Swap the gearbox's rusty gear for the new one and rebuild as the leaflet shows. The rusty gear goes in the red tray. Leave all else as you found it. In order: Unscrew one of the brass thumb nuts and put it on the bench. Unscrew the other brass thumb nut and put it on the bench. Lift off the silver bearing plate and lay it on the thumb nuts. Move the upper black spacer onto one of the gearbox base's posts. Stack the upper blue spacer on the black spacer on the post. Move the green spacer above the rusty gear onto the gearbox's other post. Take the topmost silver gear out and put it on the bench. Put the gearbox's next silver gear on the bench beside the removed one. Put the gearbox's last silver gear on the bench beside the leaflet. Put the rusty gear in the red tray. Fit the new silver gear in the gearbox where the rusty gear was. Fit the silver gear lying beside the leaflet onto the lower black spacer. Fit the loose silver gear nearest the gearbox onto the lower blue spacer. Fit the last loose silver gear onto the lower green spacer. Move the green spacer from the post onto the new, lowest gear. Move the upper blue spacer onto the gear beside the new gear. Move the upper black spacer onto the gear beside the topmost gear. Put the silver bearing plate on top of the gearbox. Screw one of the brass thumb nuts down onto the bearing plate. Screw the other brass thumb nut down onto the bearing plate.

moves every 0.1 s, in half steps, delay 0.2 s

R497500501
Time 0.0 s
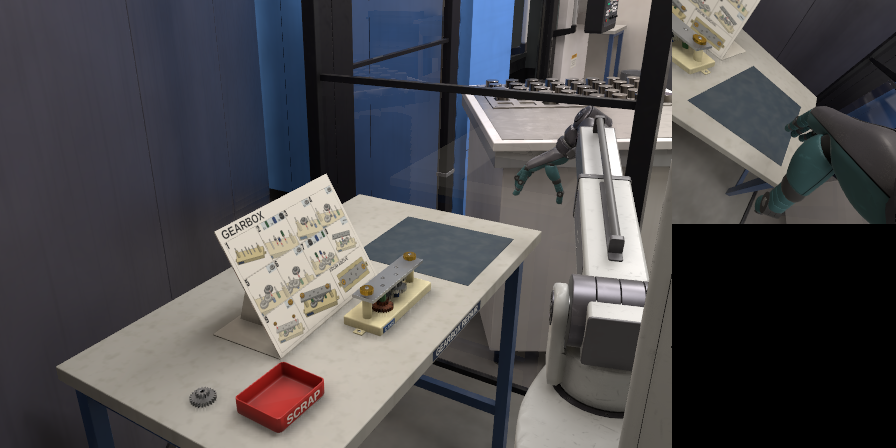C523 R627650636500600500418500558093t515490622i521603619m504605623r487605619l472601598e644604600

hold
Ri501500500r500493502l500498501
R498498499i502500500m501500500r500464501l501481507
Rm502500500r501442485l504457503
Rm502500500r503439464l509440482
Ri501500500r504461462l509451468
Rr503484472l507474470
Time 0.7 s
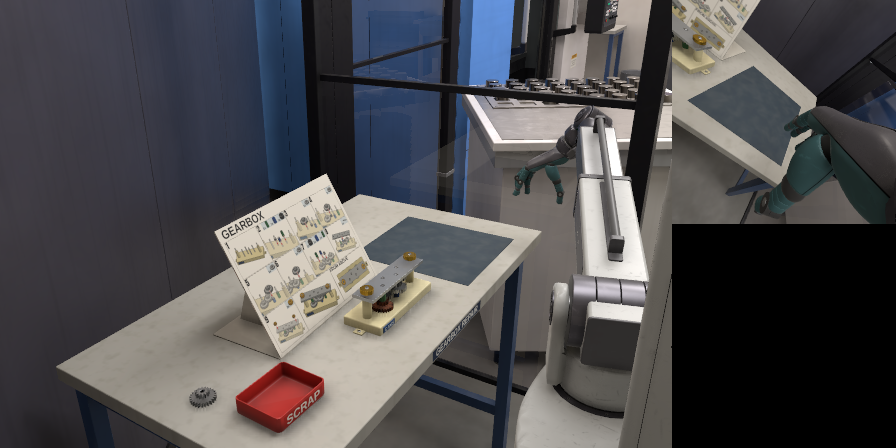C523 R627650636500600500418500558093t515490622i523603619m505605623r487571621l473582605e644604600

Rr501497489l503492483
Rr500499495
R484498495t500504500i500497501m500496500r500499497
R464498490500502500500t500507500i500494502m500493500
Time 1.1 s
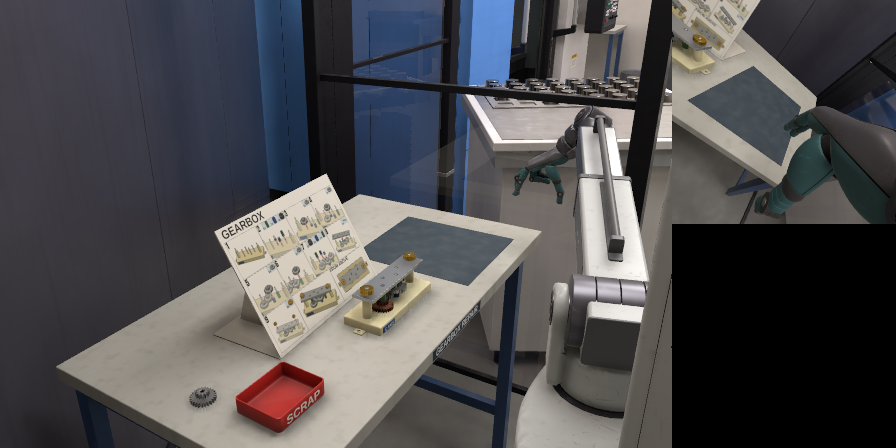C523 R627650636500600500418500558093t515490622i524603619m506605623r491532581l481533573e644604600

R437498481500506500500t500510500i500491503m500490500
R410496475500508500500t500511500i500492502m500489500
R389496467500510500500t500511500i500491502m500489500
R378496462500510500500t500511500i500491501m500489500
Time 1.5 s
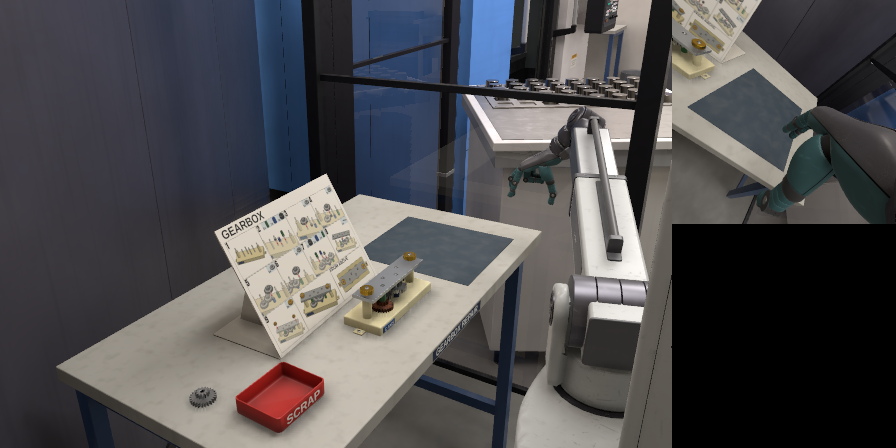C523 R620650634500600500420500560086t515497622i524598621m506598623r491531579l482532571e638604597

R374496458500510500500t500510500i500490501m500489500
R373496455500512500500t500507500i500489500m500489500
R376494450500512500500t500506500i500489500m500495500
R375494444500512500500t500505500i500496500m500495500
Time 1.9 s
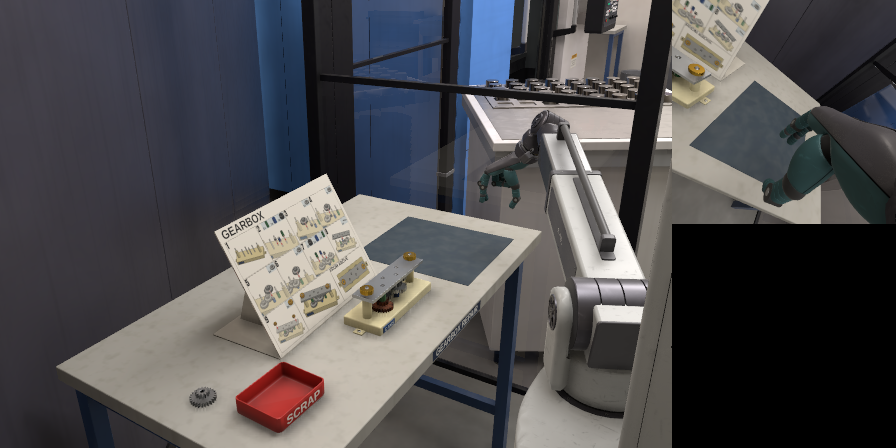C523 R596649627500600500424500565060t515510622i524586623m506584623r491531579l482532571e615604587

R380496440500512500500t500506500i500496500m500496500
R383498435499510502500t500500499i500497499m500495499r500500498l501500499
R386496430501510503500t501516496i499487498m500488497r500499496l501500497
R387496428501510503500t500498500i500499500m501500500r500500499l500501500
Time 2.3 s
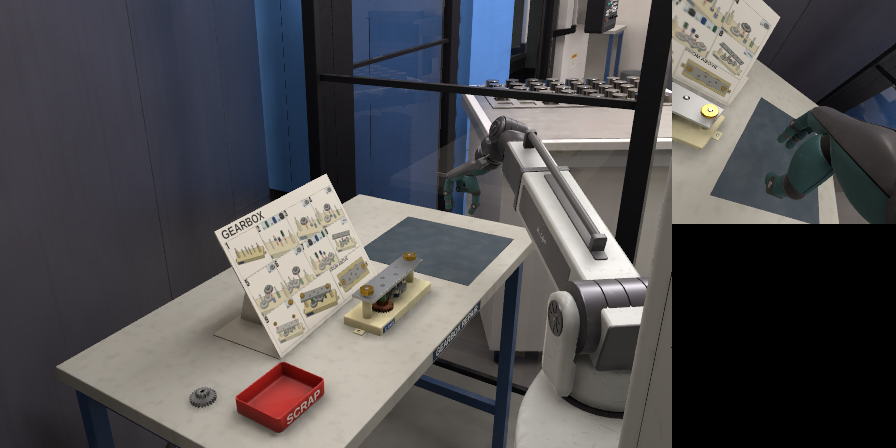C523 R570648615501600500431501572045t515517622i524577623m506577623r491531579l482532571e592603573

R387498428500508500500t500499501m500503501
R388498431500506500500t499495501
R385498432499504502500t500499500
R384498433499502502500i500501500l501500501
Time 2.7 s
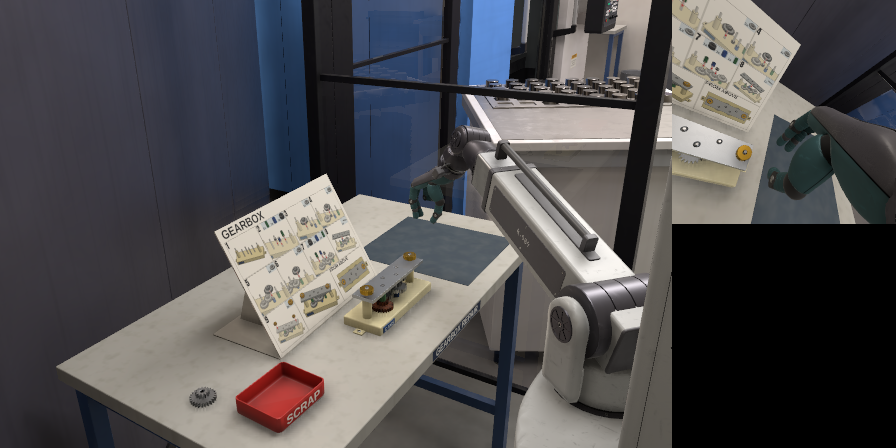C523 R546647600501600500436500577037t515521622i524572623m506573622r491531578l482532570e572603557

R387500433
R389500429499496502500
R392500424499492502500
R395500419499488502500
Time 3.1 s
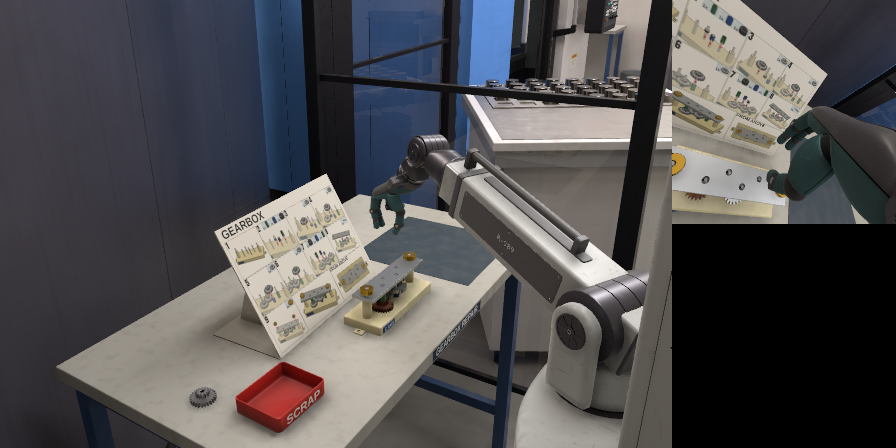C523 R522647585501600500438500579040t515520622i524575623m506575623r491532578l482532570e553603544

R397502415499482502500
R401502413499478502500
R411500415497478501500
R421500421497480501500
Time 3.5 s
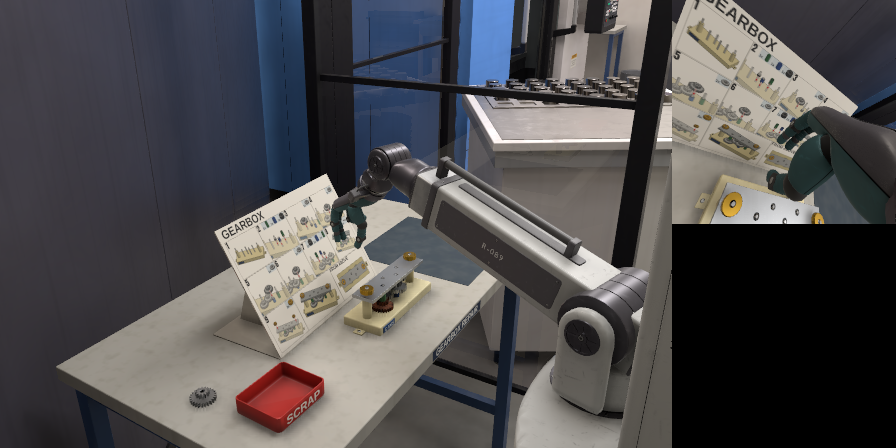C523 R499647568500600501432500573040t515520622i524575623m506575623r491532578l482532570e536603532

R436500436499482502500
R454500456499486502500
R474500477499492502500
R489502491
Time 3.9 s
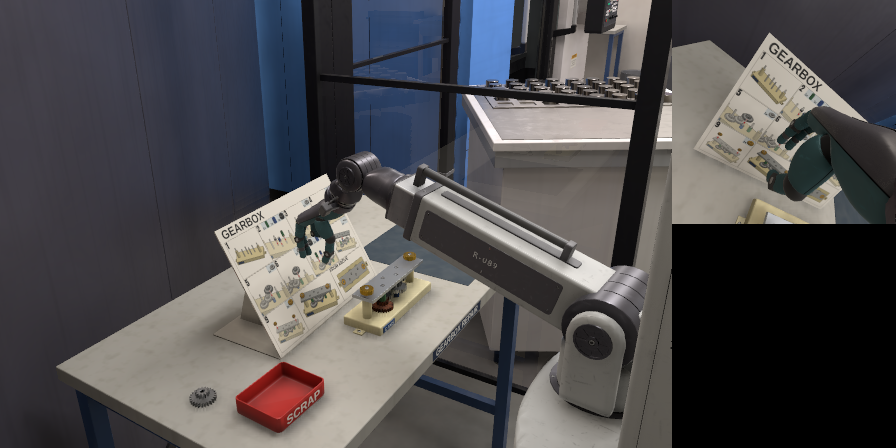C523 R482647551500600500422500563040t515520622i524575623m506575623r491532578l482532570e524603521

hold
R501500503
hold
hold
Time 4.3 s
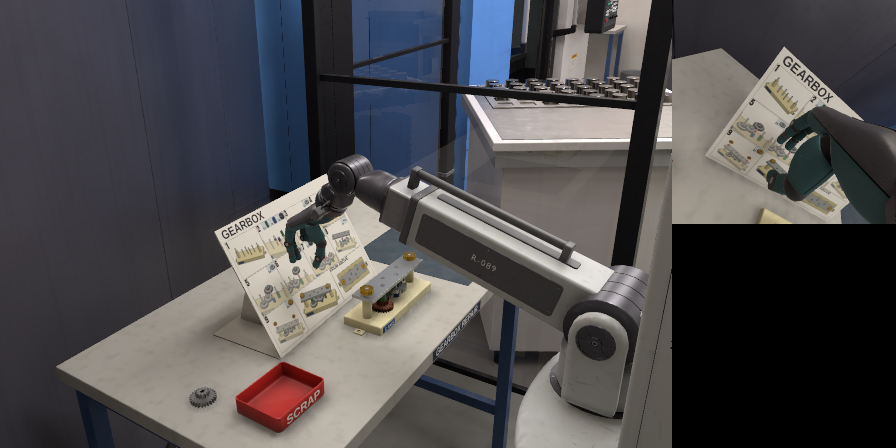C523 R478647547500600500420500560040t515520622i524575623m506575623r491532578l482532570e522603519

hold
R500500504
hold
hold
hold
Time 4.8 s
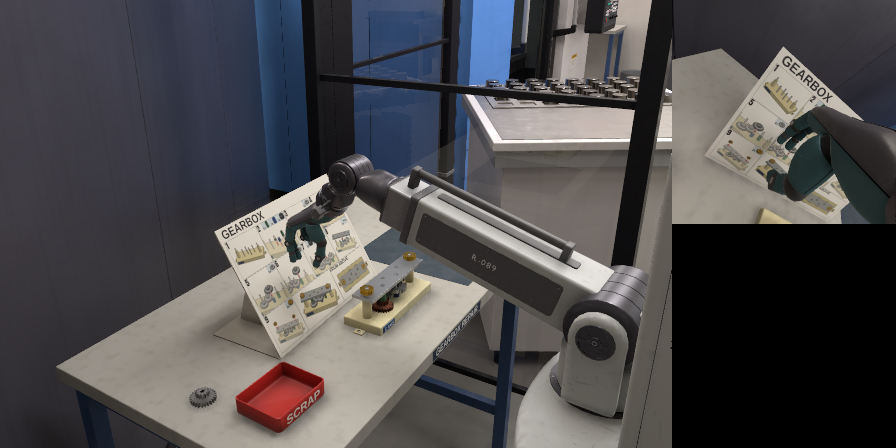C523 R479647548500600500420500560040t515520622i524575623m506575623r491532578l482532570e522603519

R501496503
R501486503e499484502
R499470502e499470502
R499456502e497456501
R499448502e497448501
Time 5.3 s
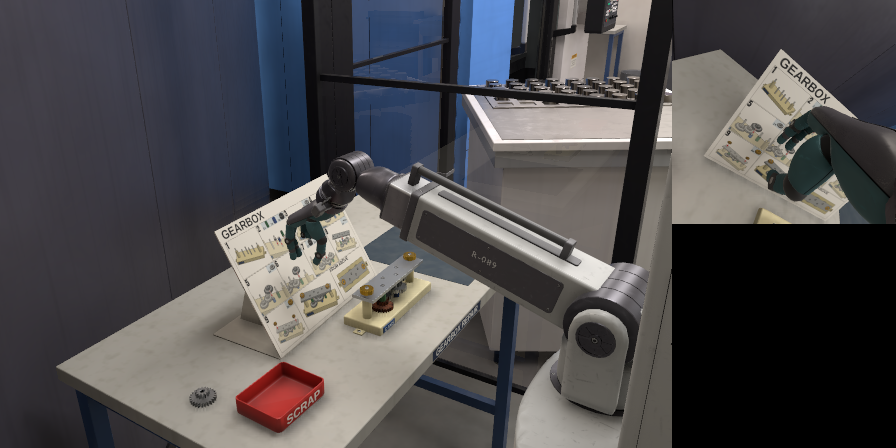C523 R479644548500600500420500560040t515520622i524575623m506575623r491532578l482532570e522602519

R499440502e496442502
R499444502e499446502
R499454502e499452502
R501458503e499456502
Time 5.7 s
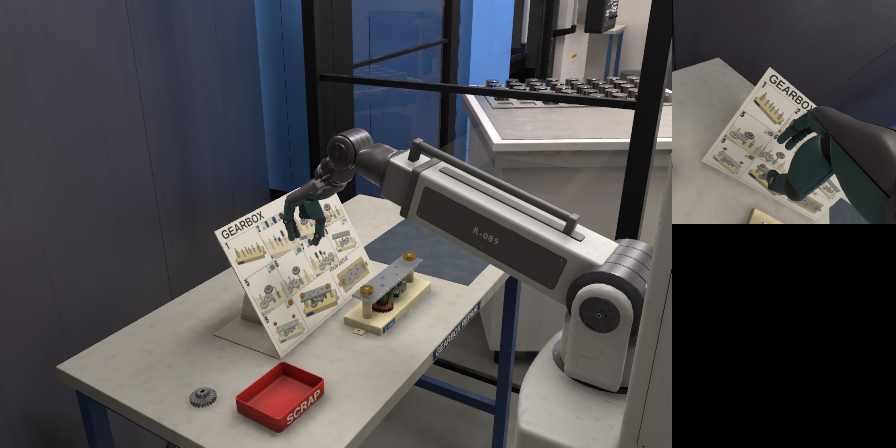C523 R479632548500600500420500560040t515520622i524575623m506575623r491532578l482532570e522591519

R501456503e499454502
R499456502e499456502
R499466502e497462501
R499480502
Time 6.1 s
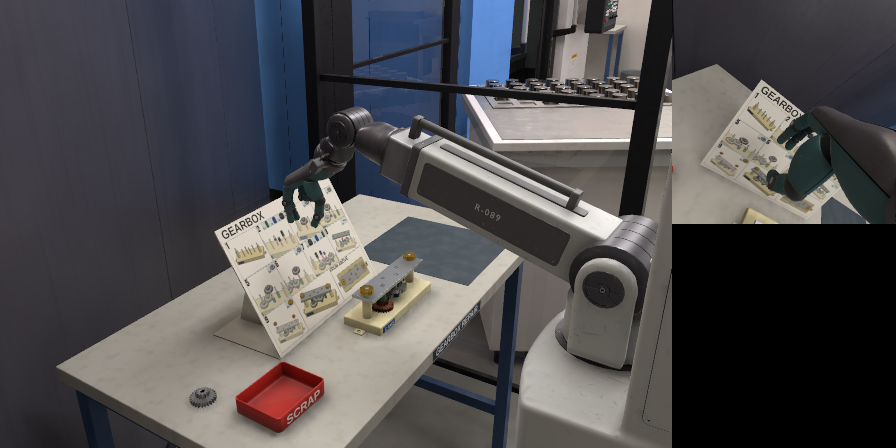C523 R479623548500600500420500560040t515520622i524575623m506575623r491532578l482532570e522581519

hold
hold
hold
hold
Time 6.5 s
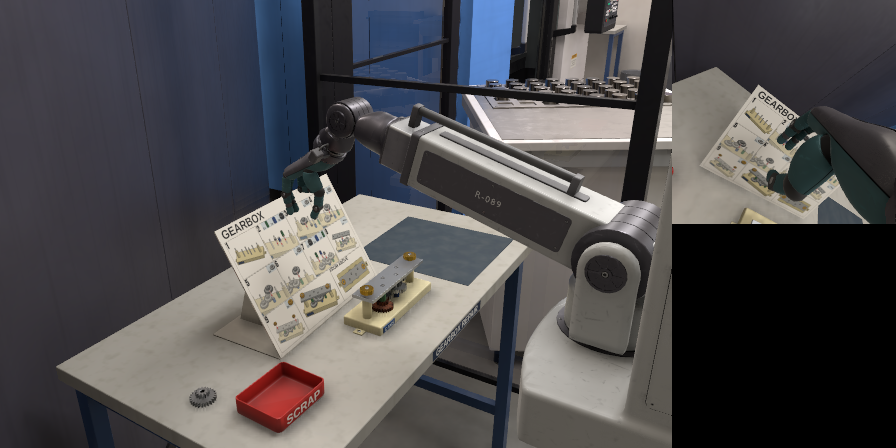C523 R479619548500600500420500560040t515520622i524575623m506575623r491532578l482532570e522576519

hold
B494495500
B483486500
R507498504 B472477501
R510496503500500500500 B464471501
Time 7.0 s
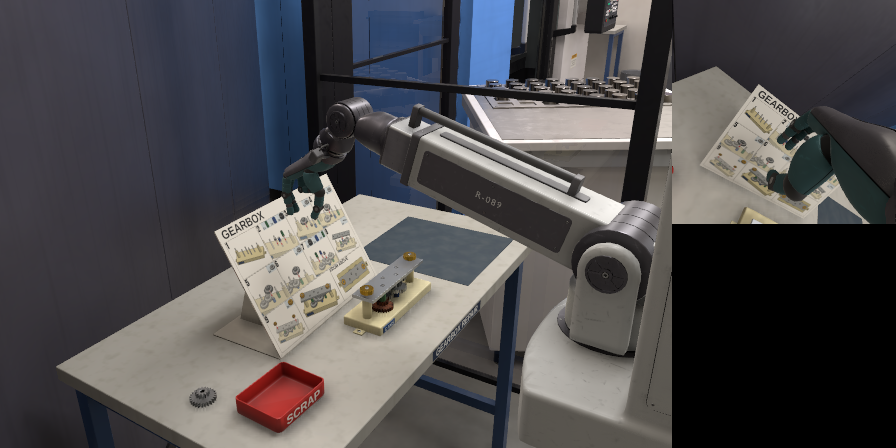C523 R480620548500600500420500560040t515520622i524575623m506575623r491532578l482532570e523576519

B460468501
B460468501
B464471501
B472477500
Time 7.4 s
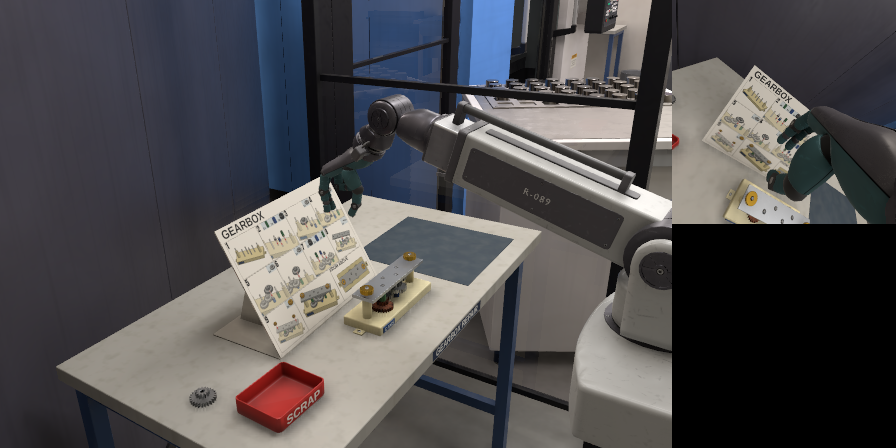C523 R500619549500600500420500560040t515520622i524575623m506575623r491532578l482532570e541576521

B482485500
hold
hold
hold
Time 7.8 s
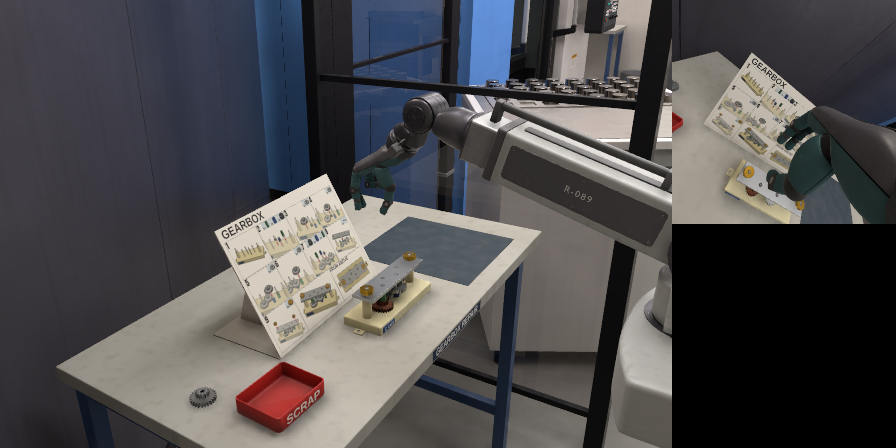C523 R514619550500600500420500560040t515520622i524575623m506575623r491532578l482532570e556576522

hold
hold
hold
hold
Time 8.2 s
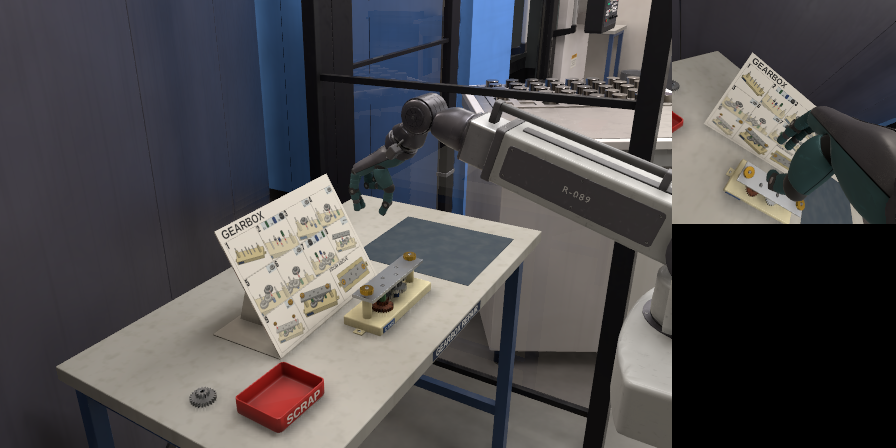C523 R513619550500600500420500560040t515520622i524575623m506575623r491532578l482532570e556576521

R498514503500518500500
R495528504500538500500
R492544505500560500500
R491556507500578500500
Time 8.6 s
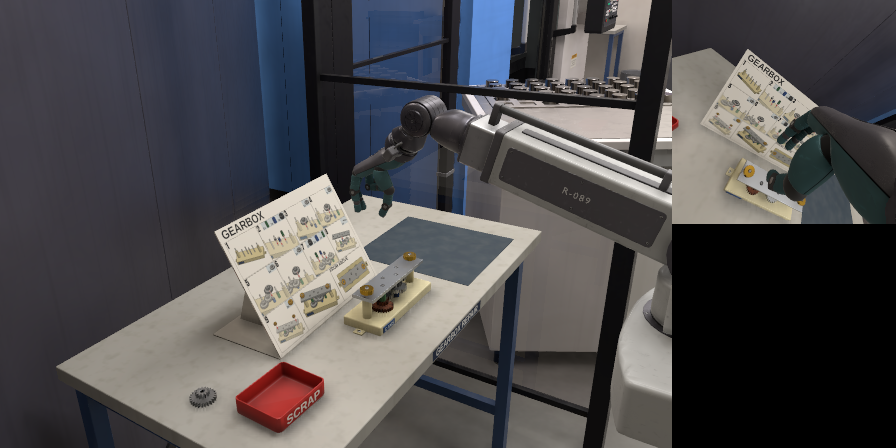C523 R513621550500600500425500567040t515520622i524575623m506575623r491532578l482532570e556577521

R490562508500592500500
R490562508501598498500
R490558508501600498500
R490554508501598498500
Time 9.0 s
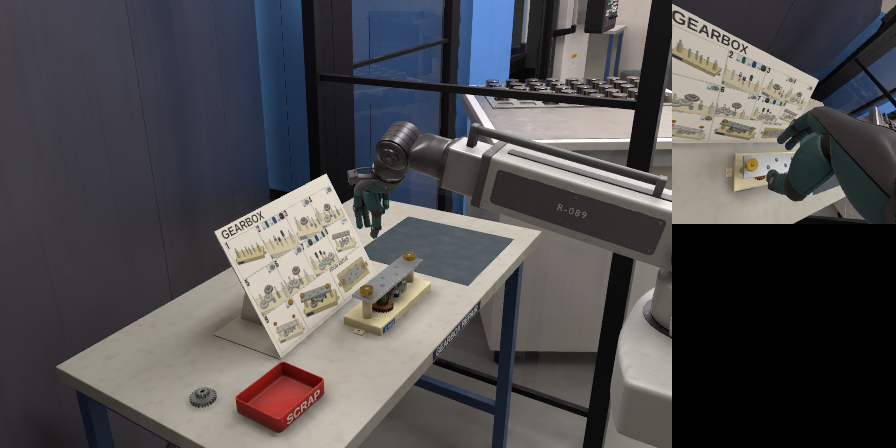C523 R512633551499600499475501597040t515520622i524575623m506575623r491532578l482532570e546585514

R490550508501598498500
R490544508499600497500
R490536508498600499500
R491532507498598499500
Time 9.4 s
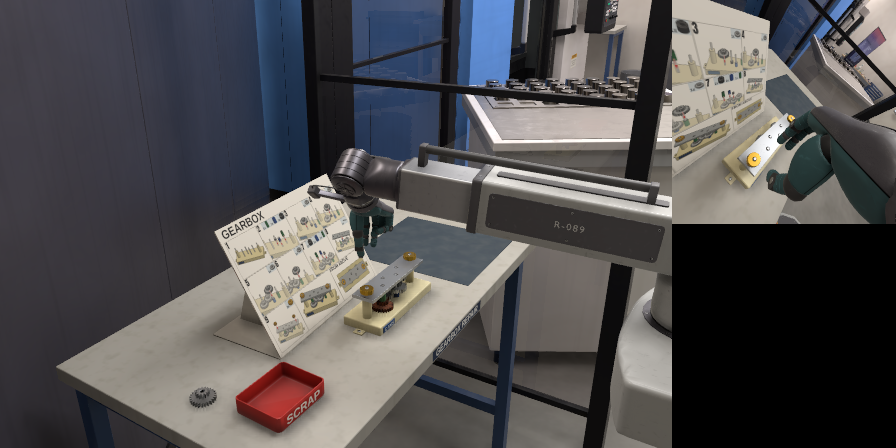C523 R510644552499600500545500589040t515520622i524575623m506575623r491532578l482532570e526594514

R493534508499584497500
R494538506498568496500
R497540505498544499500
R498538503498524499500
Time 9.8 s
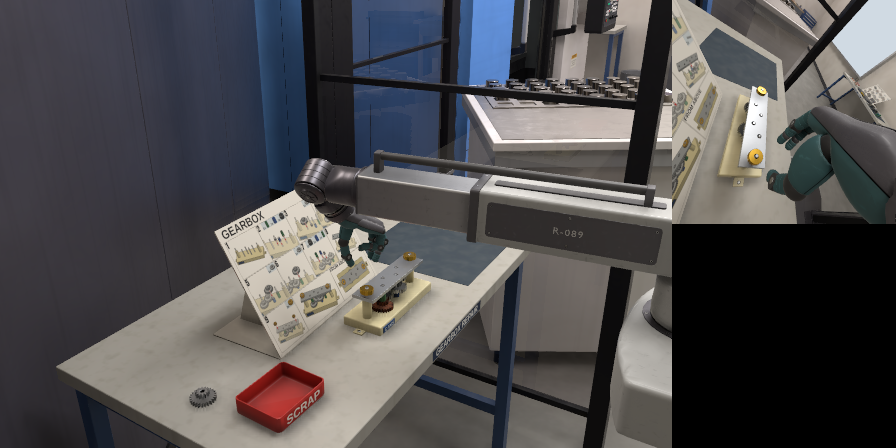C523 R508651554500600501590500544040t515520622i524575623m506575623r491532578l482532570e508600525

R499526502
hold
hold
R502498501499500502500
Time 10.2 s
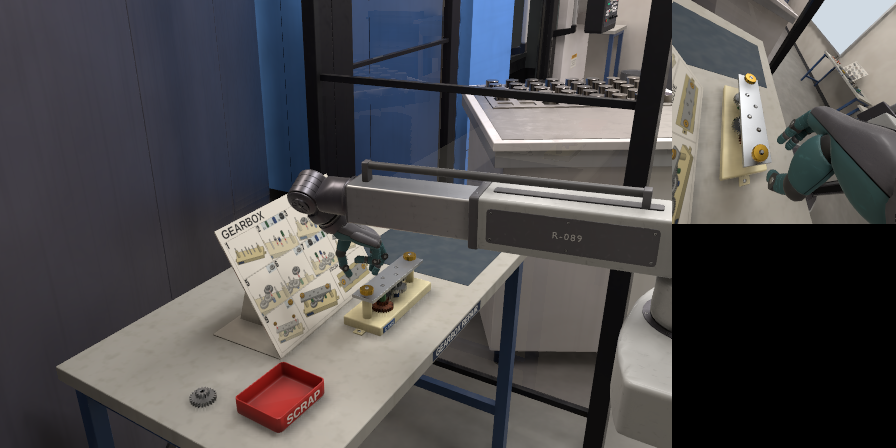C523 R508658554500600501596499528040t515520622i524575623m506575623r491532578l482532570e504607530

hold
R499500502
R498502503
R502512508500504500500
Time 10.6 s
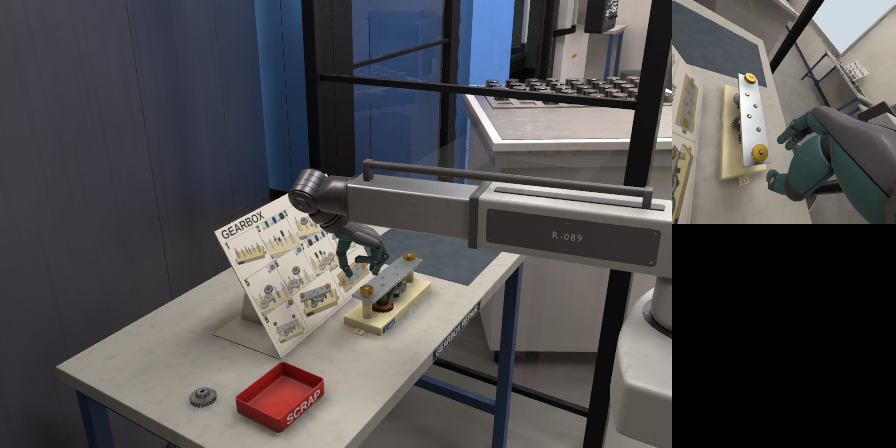C523 R508658554500600500596500528040t515520622i524575623m506575623r491532578l482532570e504607530

R508524514500506500500
R510532518500508500500
R510534518500508500500
R509534517500508500500
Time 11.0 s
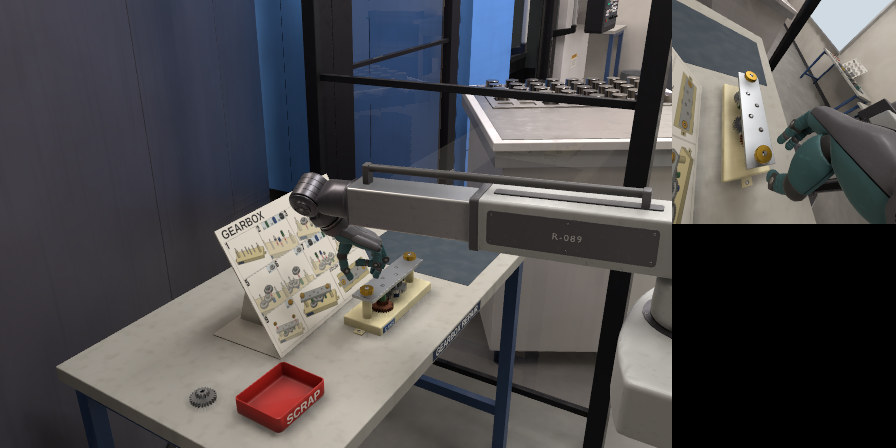C523 R509661555500600500597500526040t515520622i524575623m506575623r491532578l482532570e504609532

R508534514500508500500
R505532510
R502526504
R501516503
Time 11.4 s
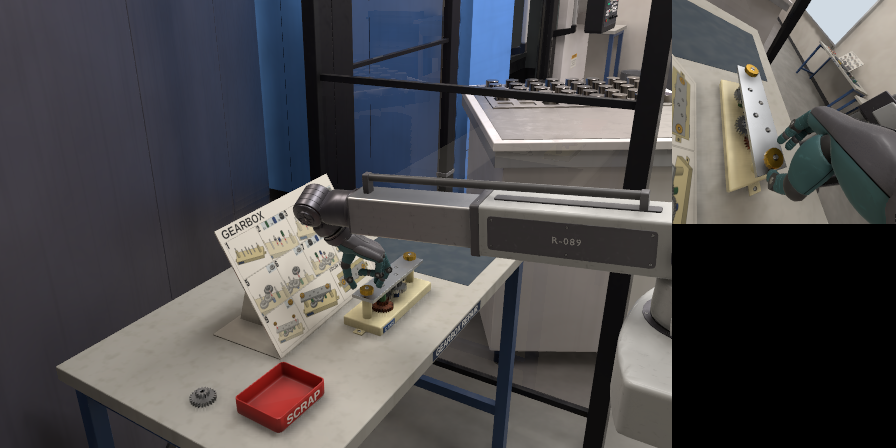C523 R511668558500600500598500520040t515520622i524575623m506575623r491532578l482532570e505615536

hold
hold
hold
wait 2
R500498500
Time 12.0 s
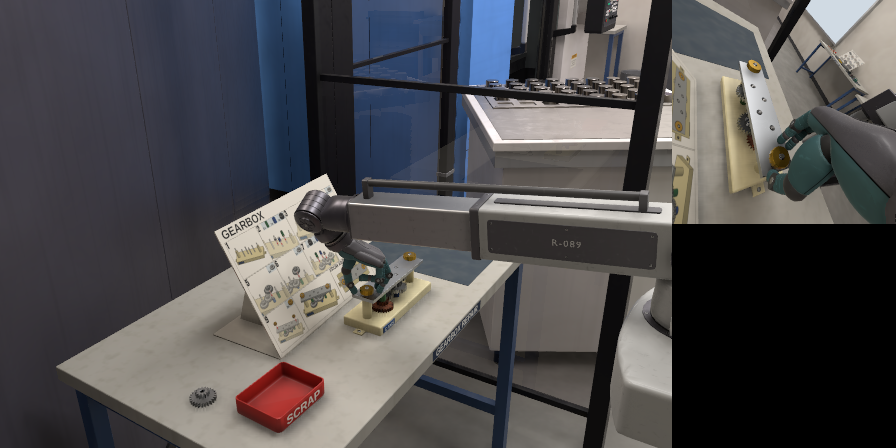C523 R511671559500600500598500520040t515520622i524575623m506575623r491532578l482532570e505618537

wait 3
Rt500503500i500497500m500496500
R502502501498496499500t500504500i500496500m500495500
Rt500504500i500496500m500495500
R500500500500496500500t500504500i500496500m500495500
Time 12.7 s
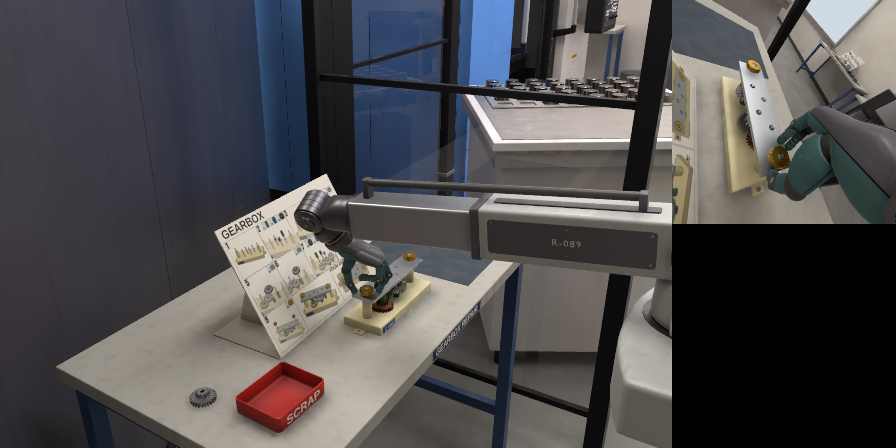C523 R511671559500600500598500520037t515521622i524573623m506573623r491532578l482532570e505618537

R499500502500496500500i500496500m500495500
R501500503500496500500t500503500i500496500m500495500
R501500503500496500500t500503500i500499500m500500499
R499500502500496500500t500504499i500499500m500497499
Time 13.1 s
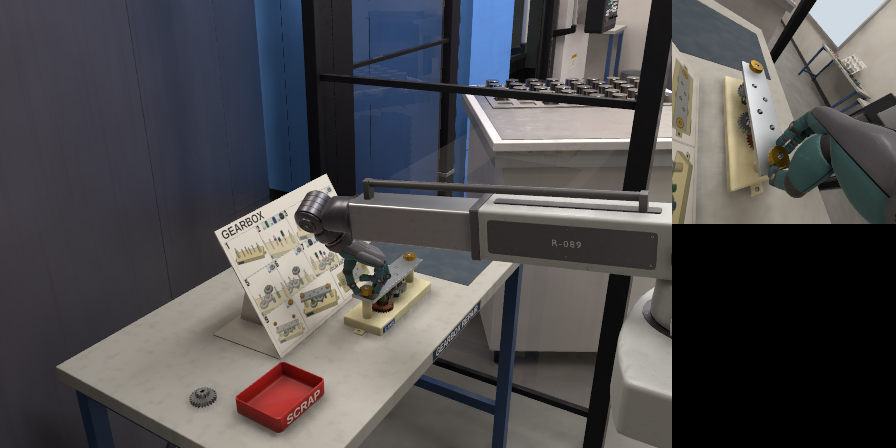C523 R511671558500600500597500523028t515525622i524569623m506568623r491532578l482532570e506618536

R499500502500496500500t501513496i499494499m500493497r500499496l501499498
R499500502500496500500t502521493i498489498m500488496l501499496
R499500502500496500500t502522492i498488497m500487495r500499496l502499496
R499500502500496500500t502522492i499488497m500486495r500499496l502500496
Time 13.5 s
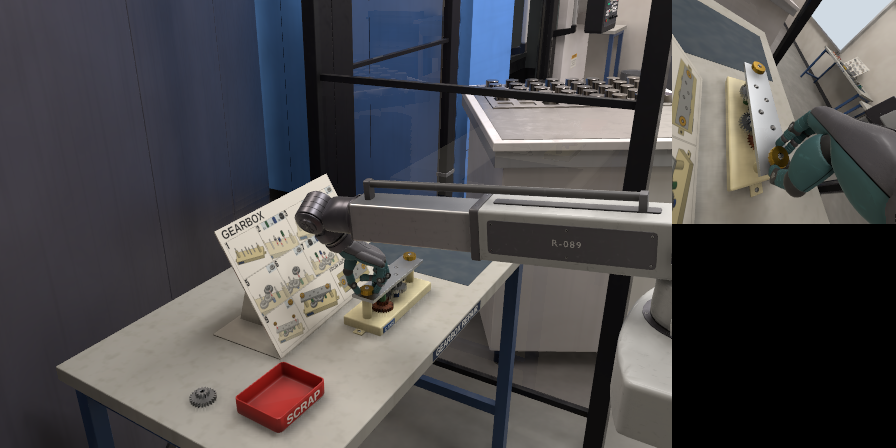C523 R511671558500600500597500526026t516527621i524568623m506567623r491531577l482532569e506618535

R501500503500496500500t501515496i499492498m500490497r500499496l502500496
R501500503500492500500t501516495i499491498r500499496l501499496
R499500502500472500500t501519494i499490498m500489496r500499496l501499496
R499500502500448500500t501517494i499492498m500490496r500499496l500499496
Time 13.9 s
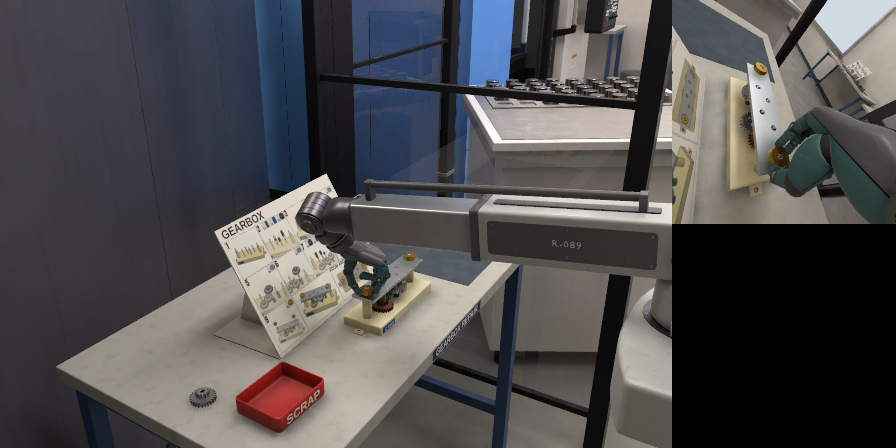C523 R511671558500600500596500529025t516527622i524567623m506566623r492530573l483531564e506619535

R499500502499420502500t501516495r500499496
R499502502501400503500r500499496l500500498
R499500502502392501500t502518494i499491498m499489496r500500496l501501498
R499500502502388501500t502520493i499490498m499488496r500500496
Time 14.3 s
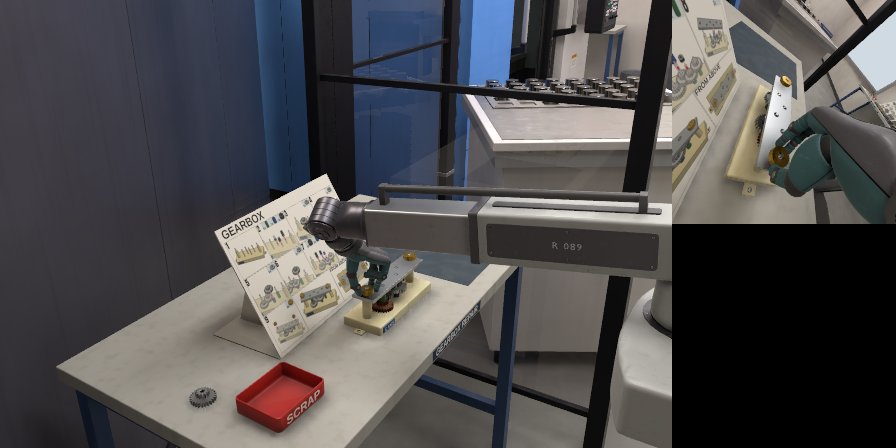C523 R511671559500600499573500568025t515527621i524567623m506567623r492529568l483530559e512618527

R499502502499388502500t502522492i498488498m500487495l500501499
R499500502499388502500m500487495r500500497
R500502500501388503500
R500502500501390503500
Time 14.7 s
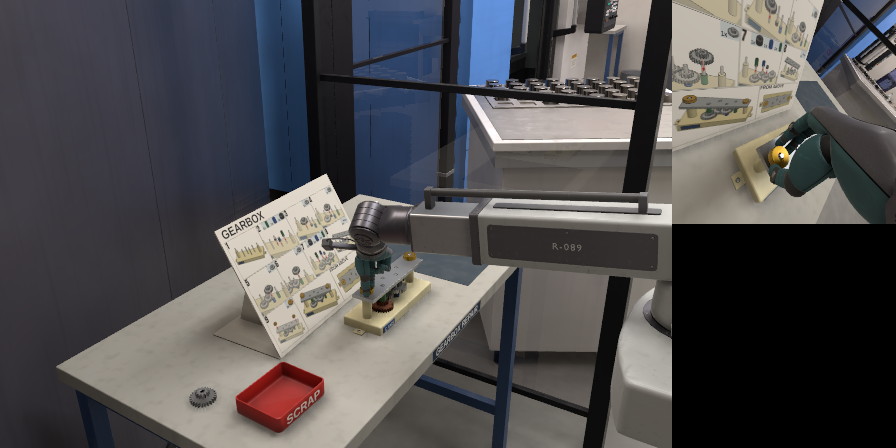C523 R511671559501600499500501600024t516527621i524567623m506566623r492529565l483531556e533618519

R500500500499394502500
R499502502499396502500
R499502502498396503500
R500500500496396502500
